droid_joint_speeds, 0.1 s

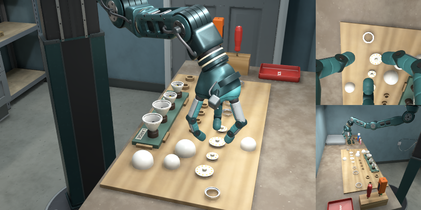R joints -9 62 40 9 -62 165, 719 119 195, 0 0 -100, -93 -38 0, 48, tips 0 -32 152, 28 16 152, -28 16 152. Torso joints 745. Base. Camera 1313 -286 642, -81 36 -47, 42 91 -3

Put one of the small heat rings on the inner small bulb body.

[0.00, 0.02, -0.05, 0.00, 0.03, 0.00, 0.68, 0.000, 0.000, 0.000, 0.000, 0.000, 0.000, 0.000, 0.000, 0.000, -0.092, 0.000, 0.000, 0.00]
